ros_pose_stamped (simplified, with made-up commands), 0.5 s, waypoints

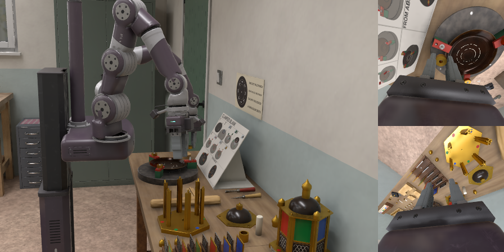R 272 -360 1106, 5 -16 -99, 51 85 -12, 40. L 443 257 961, 0 0 -100, -97 -23 0, 27. Base. Camera 25 -1561 1470, 22 95 -22, 98 -21 3
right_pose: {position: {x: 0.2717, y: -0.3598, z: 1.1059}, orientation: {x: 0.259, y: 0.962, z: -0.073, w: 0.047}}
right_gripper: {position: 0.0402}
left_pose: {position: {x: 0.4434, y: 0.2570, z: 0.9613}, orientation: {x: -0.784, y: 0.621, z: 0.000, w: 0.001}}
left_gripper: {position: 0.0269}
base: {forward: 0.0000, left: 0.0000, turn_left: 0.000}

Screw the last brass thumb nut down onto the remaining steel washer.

right_pose: {position: {x: 0.2716, y: -0.3604, z: 1.1057}, orientation: {x: 0.260, y: 0.962, z: -0.073, w: 0.047}}
left_pose: {position: {x: 0.4444, y: 0.2501, z: 0.9479}, orientation: {x: -0.784, y: 0.620, z: 0.001, w: 0.001}}
left_gripper: {position: 0.0000}
base: {forward: 0.0000, left: 0.0002, turn_left: 0.000}
